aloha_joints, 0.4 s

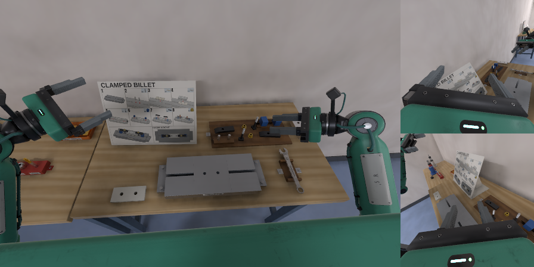R joints 0 36 17 126 -88 78 -36, 473 -275 1130, 42 81 -40, 88 -48 -6, 50. L joints 3 35 18 137 -96 57 -41, 489 251 1254, 68 -73 -7, -70 -61 -37, 110. Torso joints 761. Base. Head -4 52. Camera 128 -6 1545, 61 -4 -79, -7 -100 0
[0.056, 0.615, 0.309, 2.391, -1.680, 0.997, -0.712, 1.00, -0.008, 0.623, 0.301, 2.206, -1.530, 1.370, -0.621, 0.46, 0.761, 0.000, 0.000, 0.000, -0.069, 0.907]

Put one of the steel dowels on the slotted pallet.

[0.057, 0.615, 0.311, 2.392, -1.678, 0.997, -0.712, 1.00, 0.173, 0.588, -0.101, 2.155, -2.035, 1.376, -0.341, 0.25, 0.760, 0.000, 0.000, 0.000, -0.066, 0.907]
